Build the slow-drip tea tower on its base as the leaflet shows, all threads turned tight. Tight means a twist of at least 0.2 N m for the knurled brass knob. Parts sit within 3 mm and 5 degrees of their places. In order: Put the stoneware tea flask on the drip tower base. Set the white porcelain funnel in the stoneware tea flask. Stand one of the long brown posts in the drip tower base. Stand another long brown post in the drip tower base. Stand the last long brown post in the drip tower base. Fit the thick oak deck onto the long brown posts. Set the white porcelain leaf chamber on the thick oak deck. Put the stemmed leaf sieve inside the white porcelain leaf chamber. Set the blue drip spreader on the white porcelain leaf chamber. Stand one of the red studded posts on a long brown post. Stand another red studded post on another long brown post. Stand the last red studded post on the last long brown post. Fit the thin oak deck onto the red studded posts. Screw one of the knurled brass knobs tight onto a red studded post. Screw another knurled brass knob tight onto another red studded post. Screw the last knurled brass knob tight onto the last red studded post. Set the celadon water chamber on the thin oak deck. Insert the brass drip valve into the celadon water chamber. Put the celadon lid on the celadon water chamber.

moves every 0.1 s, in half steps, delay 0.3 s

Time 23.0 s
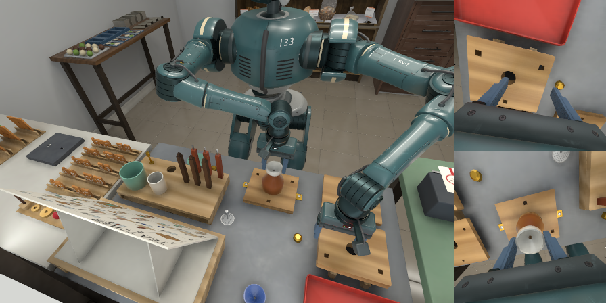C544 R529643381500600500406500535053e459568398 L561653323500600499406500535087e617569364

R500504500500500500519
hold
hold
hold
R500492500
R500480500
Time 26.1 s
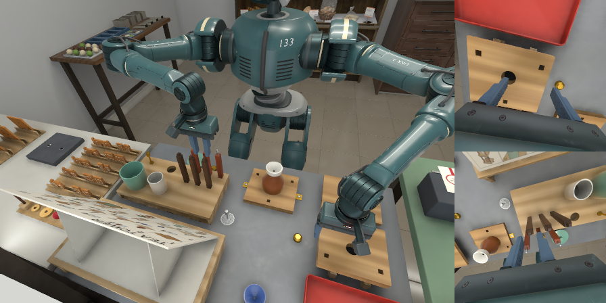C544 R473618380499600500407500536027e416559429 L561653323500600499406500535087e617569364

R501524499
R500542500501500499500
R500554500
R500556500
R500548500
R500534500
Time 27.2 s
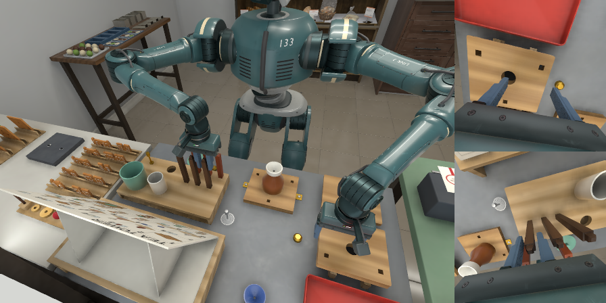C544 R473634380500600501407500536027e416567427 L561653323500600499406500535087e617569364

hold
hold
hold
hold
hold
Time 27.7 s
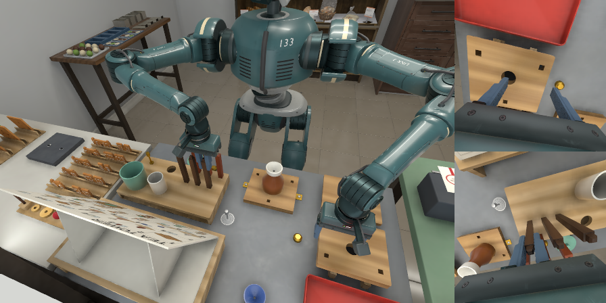C544 R473634380500600501407500536016e416567427 L561653323500600499406500535087e617569364

hold
R500486500
R503470500
R518456502
R541450502e522466479
R572450503
R599452505
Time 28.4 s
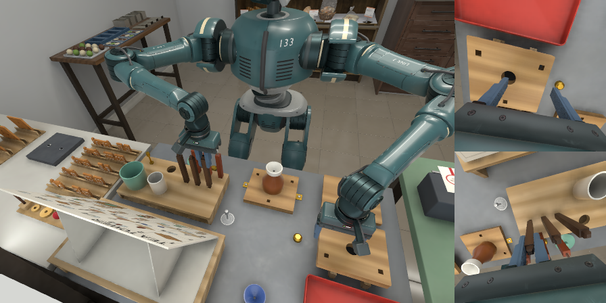C544 R474630380500600501407500536015e416565427 L561653323500600499406500535087e617569364

R614454507
R617456507
R613458508
R607460505
R595470506
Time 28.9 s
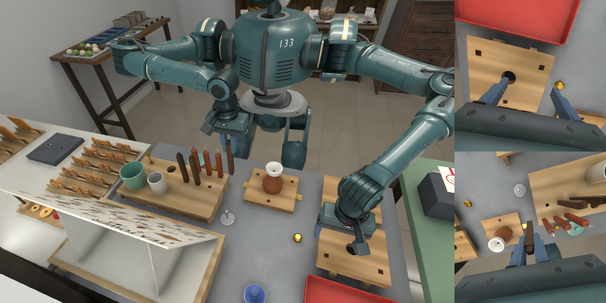C544 R497617382500600501407499536015e428557416 L561653323500600499406500535087e617569364

R583482506
R588492505
R597498506
R589502506499498499500
R571506504
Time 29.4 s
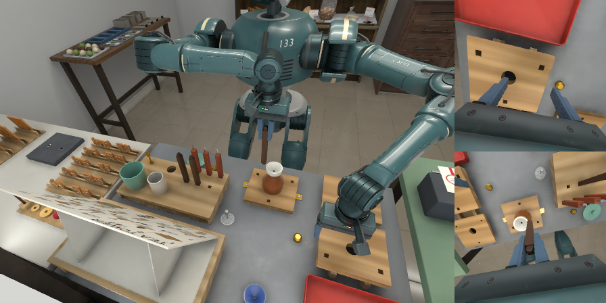C544 R523609384500600501407499536015e449551405 L561653323500600499406500535087e617569364

R551526501
R540552501
R528580501
R521592502
R516582502
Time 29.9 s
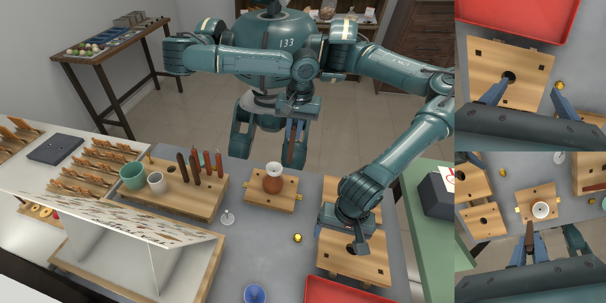C544 R543613385500600500406500535015e468552399 L561653323500600499406500535087e617569364

R511560500
R506538500
R503522500
R500510500
R500504500
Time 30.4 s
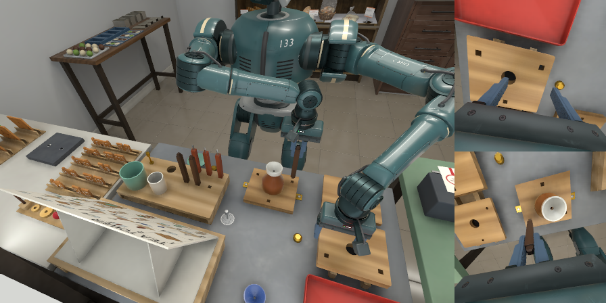C544 R547633385500600500406500535015e474562397 L561653323500600499406500535087e617569364

R500502500
hold
hold
hold
R500504500
R500512500503500500500
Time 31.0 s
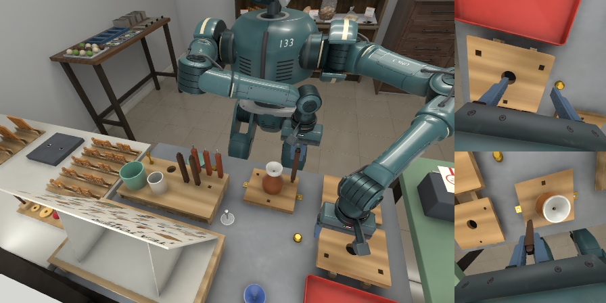C544 R548635386500600500406500535015e475563396 L561653323500600499406500535087e617569364

R500518500
R500522500
R499520501
R499516501
hold
hold
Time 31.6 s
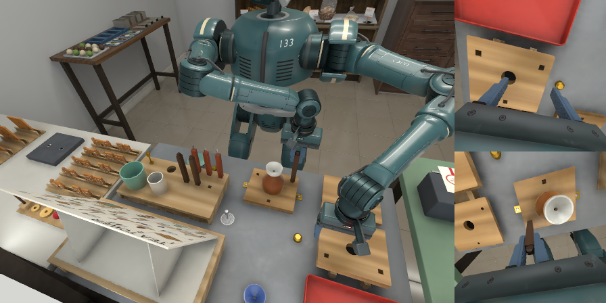C544 R548639385500600502406500535015e475566396 L561653323500600499406500535087e617569364

hold
R500502500500500500512
hold
hold
hold
R500492500
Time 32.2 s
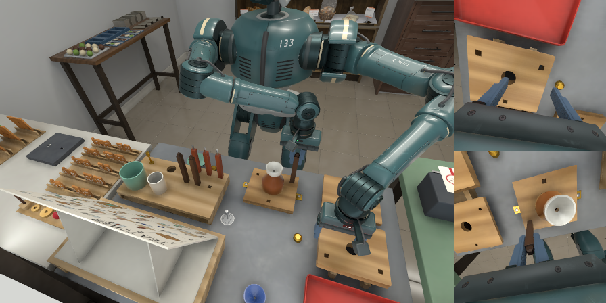C544 R547640386500600501406500535016e475566396 L561653323500600499406500535087e617569364

R500478500
R499454499
R496426498
R483408500
R462404501
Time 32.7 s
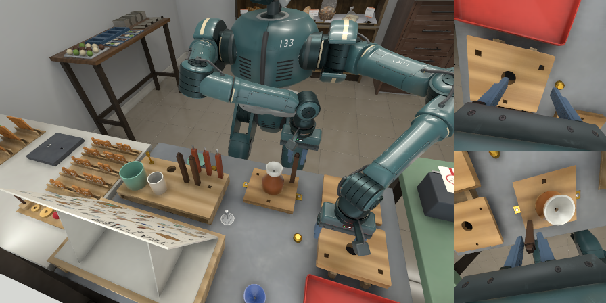C544 R547639386500600501406500535027e475565396 L561653323500600499406500535087e617569364

R431418500
R401444498
R383468499
R376482500
R373488500
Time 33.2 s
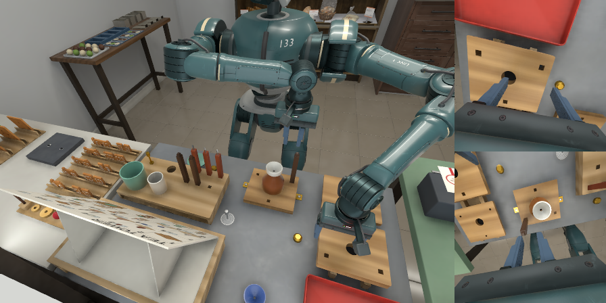C544 R539617385500600501406500535027e465554399 L561653323500600499406500535087e617569364

R371490499
R374492499499502501500
R374492499
R374490499e419506577
R374490499e432502579
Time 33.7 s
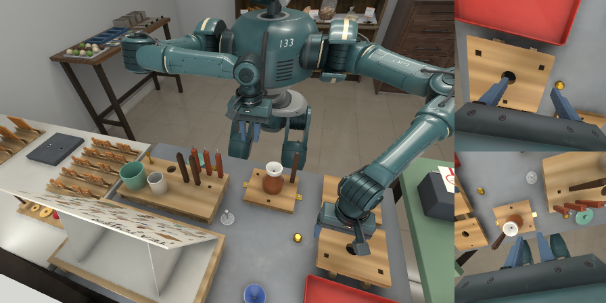C544 R506611385501600501406500535027e436553411 L561653323500600499406500535087e617569364

R384492500
R402496499
R428504500
R458516499
R480528500
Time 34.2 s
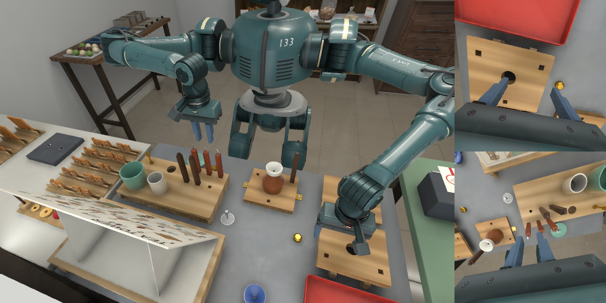C544 R473609384501600500407501536027e415555432 L561653323500600499406500535087e617569364

R494540500
R500540500
R500530500
R500516500
R500508500
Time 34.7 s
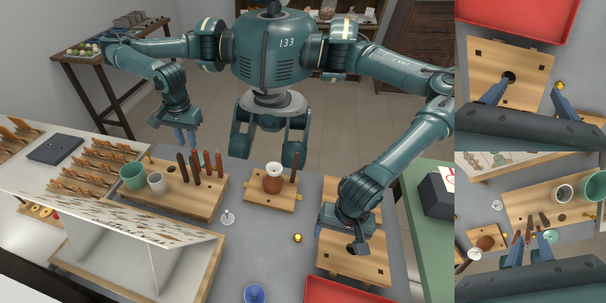C544 R462614384500600500407500536027e410559438 L561653323500600499406500535087e617569364

R500504500
hold
hold
hold
R500510500
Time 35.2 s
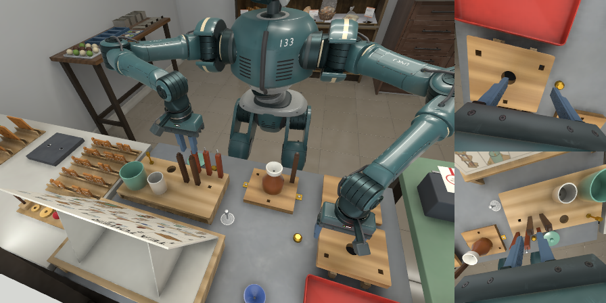C544 R462618384500600500407500536027e410561438 L561653323500600499406500535087e617569364

R500524500
R501542501
R501554501
R500556500
R500548500
R500532500
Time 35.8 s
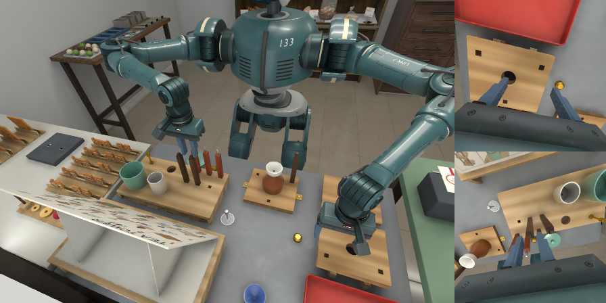C544 R462623384500600500407500536027e410563438 L561653323500600499406500535087e617569364

R500518500
R500508500
hold
R500500500
R500500500500500500480
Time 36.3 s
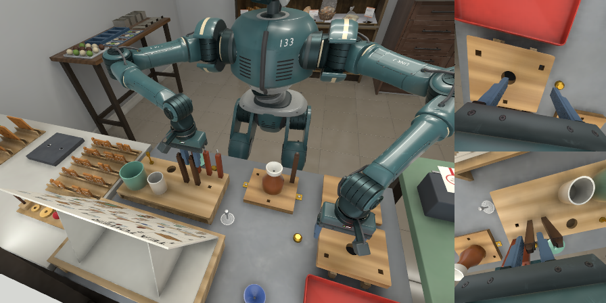C544 R463634384500600500407500536027e410568437 L561653323500600499406500535087e617569364

hold
hold
hold
hold
hold
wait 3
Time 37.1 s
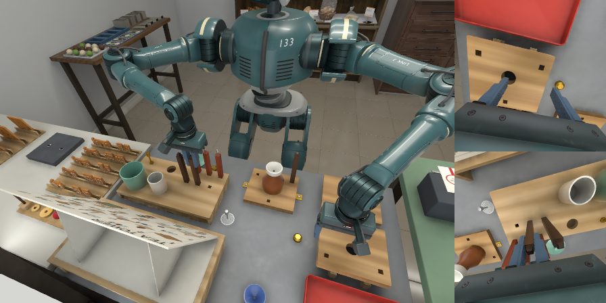C544 R463634384500600500407500536016e410568437 L561653323500600499406500535087e617569364

hold
R500486500
R503472497e504482496
R517464495e509476489
R537468489
R568482479
R594498471
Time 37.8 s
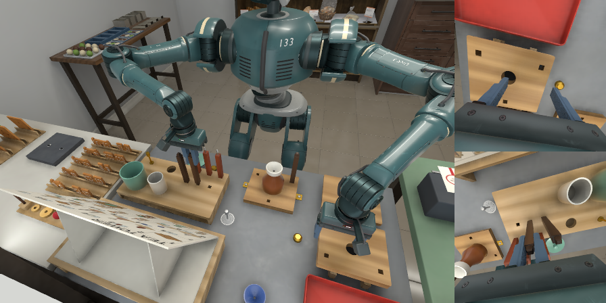C544 R463631384500600500407500536015e410567437 L561653323500600499406500535087e617569364

R612510467
R620514463
R622516463
R621518464
R615518464499498499500e599508436
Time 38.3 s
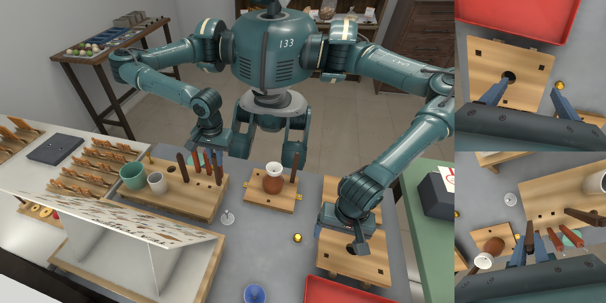C544 R486629377500600501407500536015e421564421 L561653323500600499406500535087e617569364

R607518467
R587516475
R561512483
R536508488
R519506493
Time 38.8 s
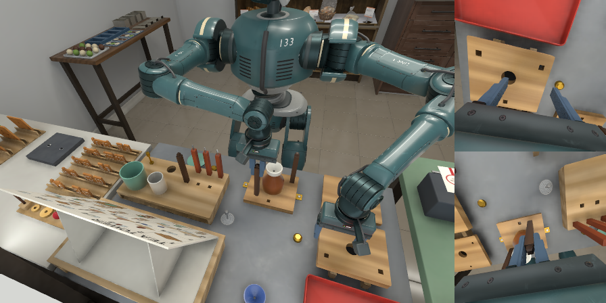C544 R516633369500600501406500535015e447567402 L561653323500600499406500535087e617569364

R507504496
R501502499
R500502500
hold
hold
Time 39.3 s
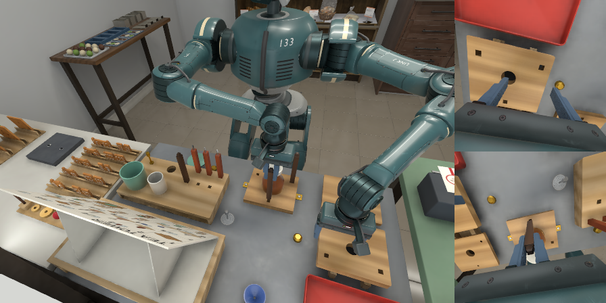C544 R524635366501600500406500535015e456569399 L561653323500600499406500535087e617569364

hold
R500506500
R499512499
R499518499
R500520500
R501520501
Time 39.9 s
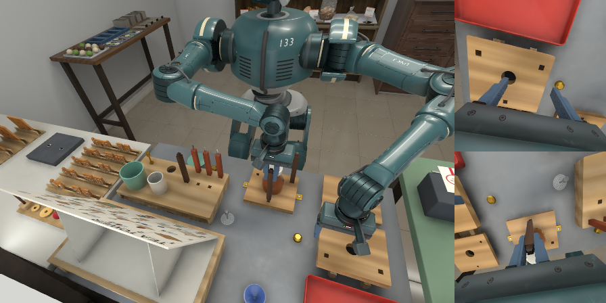C544 R524636367501600500406500535015e456569399 L561653323500600499406500535087e617569364

R500516500
hold
hold
hold
R500504500500500500512
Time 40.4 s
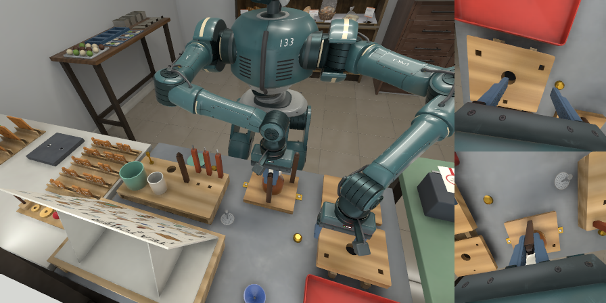C544 R524640366501600501406500535015e457572399 L561653323500600499406500535087e617569364

hold
hold
hold
R500492500
R500478500
R497452500
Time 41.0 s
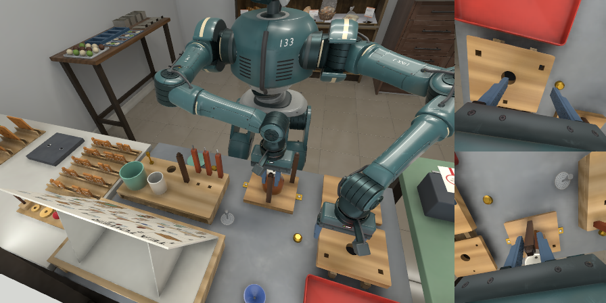C544 R524641366501600501406500535027e457572399 L561653323500600499406500535087e617569364

R497426500
R484408504
R463402511
R433416520
R406442529
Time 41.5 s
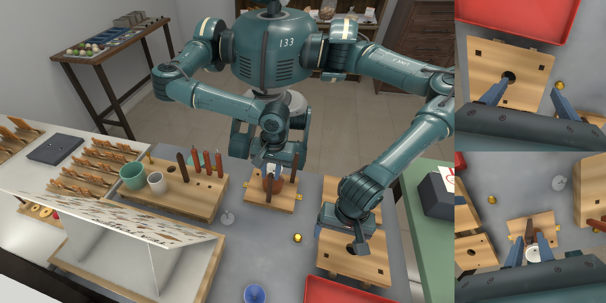C544 R523632366501600500406500535027e456567399 L561653323500600499406500535087e617569364

R389466534
R382480539
R380488540501500501500
R379490538
R379490536
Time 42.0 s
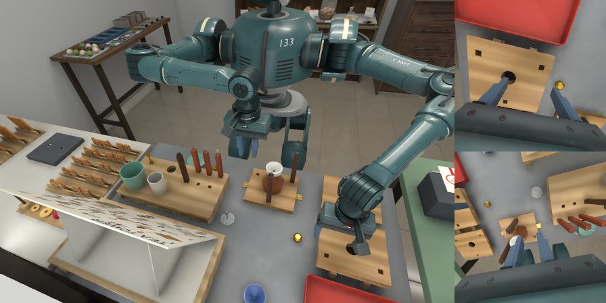C544 R504613372501600500406501535027e437558409 L561653323500600499406500535087e617569364

R380488537
R385490536e441500592
R396494533501502501500e453506584
R417502527e468512564
R443514519e479512545
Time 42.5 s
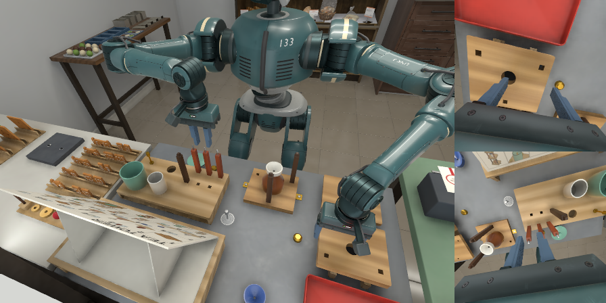C544 R472609382500600500406500535027e414559431 L561653323500600499406500535087e617569364

R467528509
R489542503
R497542500
R500530500
R500516500
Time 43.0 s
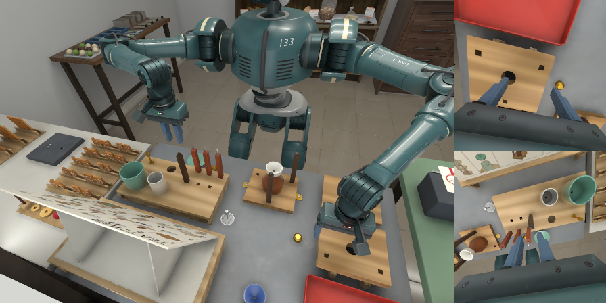C544 R452611388500600501407500536027e406562447 L561653323500600499406500535087e617569364

R501508499
hold
hold
R500500500
hold
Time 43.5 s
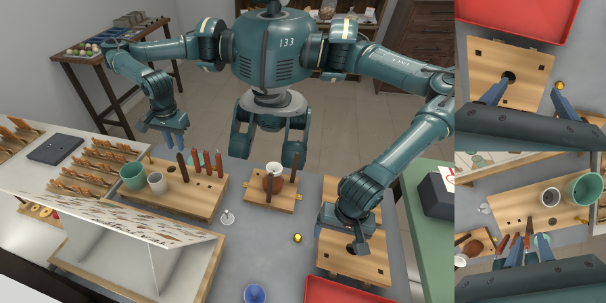C544 R452618388500600501407500536027e405565447 L561653323500600499406500535087e617569364

hold
R501510501
R501524501
R500542503
R499554501
R500556500
R500548500
R500532500
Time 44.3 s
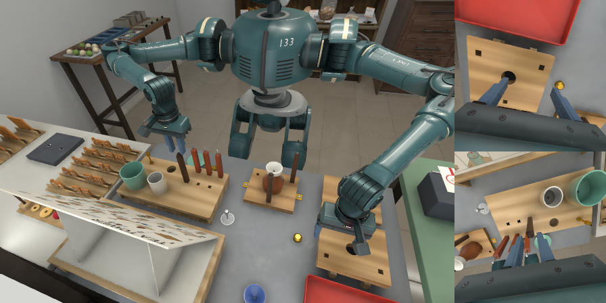C544 R452623388500600501407500536027e405567447 L561653323500600499406500535087e617569364

R500520500
hold
hold
hold
R500500500500500500480
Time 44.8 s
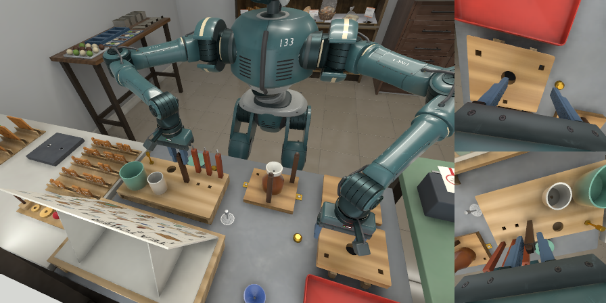C544 R452634388500600501407500536027e405571446 L561653323500600499406500535087e617569364

hold
hold
hold
hold
hold
hold
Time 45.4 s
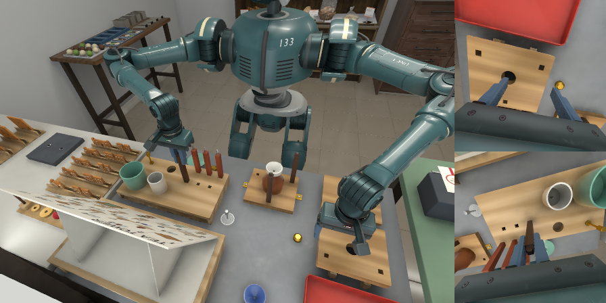C544 R452635388500600501407500536016e405571446 L561653323500600499406500535087e617569364

hold
R501486501 L500510500
R503470500 L500524500
R511448500e500472500 L501536501
R521428502 L500538500
R534406504 L500530500
R544394505 L500518500500500500474
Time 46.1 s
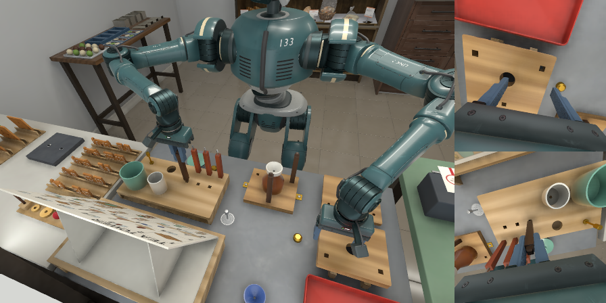C544 R452630388500600501407500536015e405570446 L561656323500600500406500535087e617570364

R548390507 L500508500
R549398505
R555422505 L500500500
R565450507e529460464
R583476509
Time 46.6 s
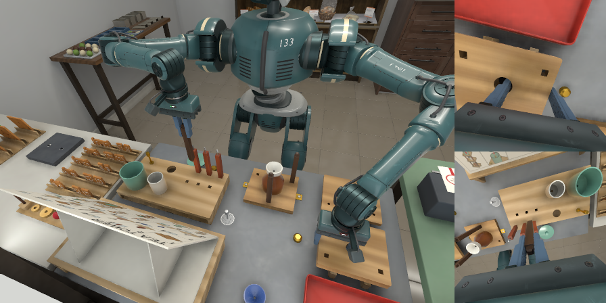C544 R463604389500600500407500536015e408559442 L561662323500600500406500535072e615573363

R597492509
R590500510
R572504509
R552518505
R541536505
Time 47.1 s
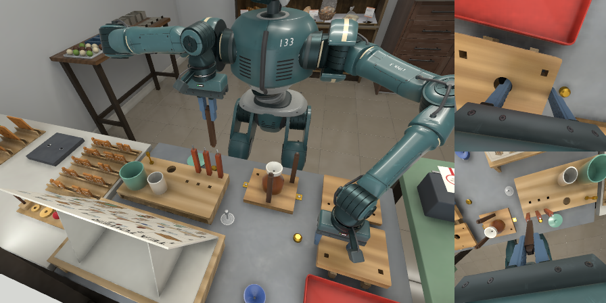C544 R484595392499600501407499536015e418550430 L561662323500600500406500535072e615573363

R544562505
R552582505
R562594507499498499500
R566598508e551536449
R563596508
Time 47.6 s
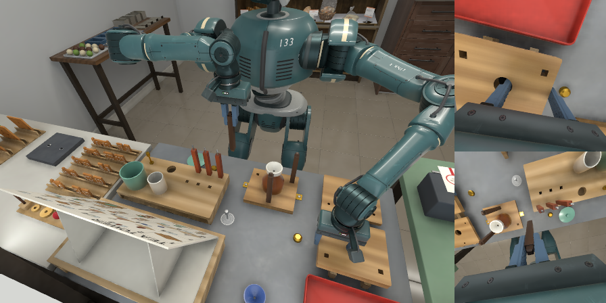C544 R498605394499600501407499536015e426550420 L561662323500600500406500535072e615573363

R556586507
R544568505
R531548503
R518528502
R510516502
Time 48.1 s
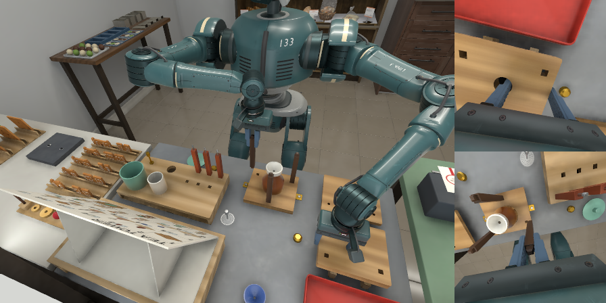C544 R514629396500600500406500535015e439560407 L561662323500600500406500535072e615573363

R504508502
R500504500
R500502500
hold
hold
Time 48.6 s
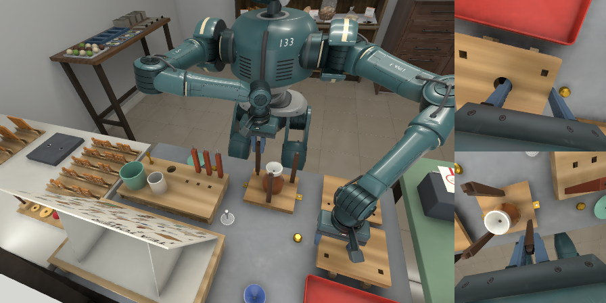C544 R517635396500600500406500535015e444565404 L561662323500600500406500535072e615573363

hold
R499504499
R499512499
R500518500503500500500
R500520500
R500520500500500500500
R500516500
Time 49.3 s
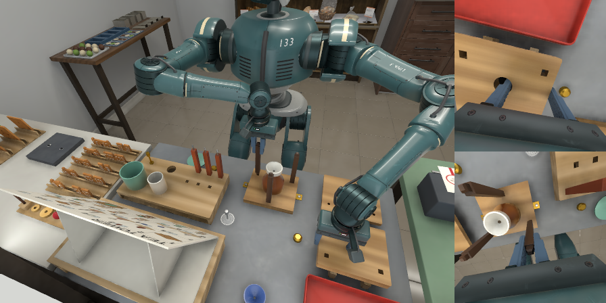C544 R517637396500600500406500535015e444566404 L561662323500600500406500535072e615573363

hold
hold
R500504500500500500512
hold
hold
